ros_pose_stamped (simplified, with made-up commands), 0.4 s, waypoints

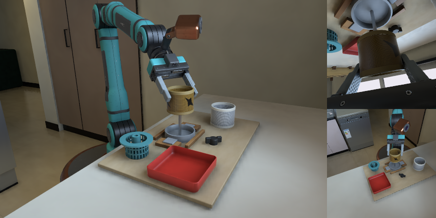R 538 -360 143, 62 -46 -64, 60 80 1, 76. Camera 775 -963 321, -41 85 -32, 90 43 -2
pose: {position: {x: 0.5385, y: -0.3604, z: 0.1427}, orientation: {x: 0.288, y: 0.858, z: -0.132, w: 0.404}}
gripper: {position: 0.0758}

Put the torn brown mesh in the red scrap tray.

pose: {position: {x: 0.5724, y: -0.4325, z: 0.1605}, orientation: {x: 0.306, y: 0.851, z: -0.146, w: 0.401}}
gripper: {position: 0.0743}
